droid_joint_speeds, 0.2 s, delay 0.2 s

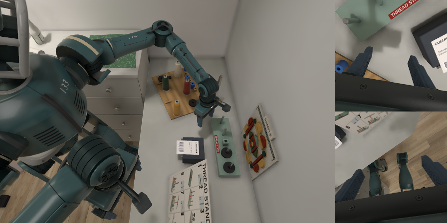R joints 112 32 -87 105 -68 99 -105, 399 -99 374, 0 0 -100, 0 -100 0, 110. L joints 86 59 -103 90 87 -69 10, 500 343 119, 9 -3 -100, -38 -93 -1, 68. Torso joints 279. Base. Camera 553 -143 858, -26 51 -82, 91 41 -4

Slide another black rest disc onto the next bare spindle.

[0.00, 0.00, 0.00, 0.00, 0.00, 0.00, 0.00, 0.00, -0.17, 0.49, -0.02, 0.07, -0.03, 0.08, 0.11, 0.38, 0.000, 0.000, 0.000, 0.00]
